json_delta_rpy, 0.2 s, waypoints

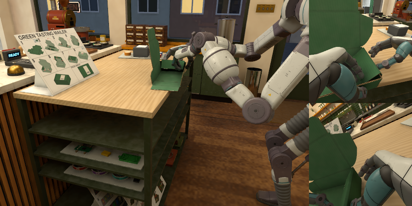R 778 -143 918, 4 85 -53, 99 -9 -8, 66, tips 21 13 153, 30 99 155, 6 99 155. L 689 -55 914, 2 -54 -84, -100 -5 1, 24, tips 22 -36 153, 30 -81 155, 6 -80 154. Base. Camera 469 1294 1240, 26 -88 -39, -96 -29 1

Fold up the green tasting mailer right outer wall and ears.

{"right": {"position": {"x": 3.4, "y": 0.7, "z": 0.0}, "rotation": {"roll": 0.4, "pitch": -0.4, "yaw": 0.5}, "grip": 0.61, "thumb": {"thumb_x": 2.0, "thumb_y": -2.8, "thumb_z": 0.0}, "index": {"index_x": 0.0, "index_y": 3.3, "index_z": 0.0}, "middle": {"middle_x": 0.0, "middle_y": 2.5, "middle_z": 0.0}}, "left": {"position": {"x": 0.0, "y": -0.6, "z": -0.5}, "rotation": {"roll": 0.0, "pitch": 0.1, "yaw": -0.1}, "grip": 0.19, "thumb": {"thumb_x": 0.5, "thumb_y": -1.6, "thumb_z": 0.5}, "index": {"index_x": 0.0, "index_y": 0.9, "index_z": 0.0}, "middle": {"middle_x": 0.0, "middle_y": -0.2, "middle_z": 0.1}}, "base": {"forward": -0.1, "left": 0.1, "turn_left": 0.0}}
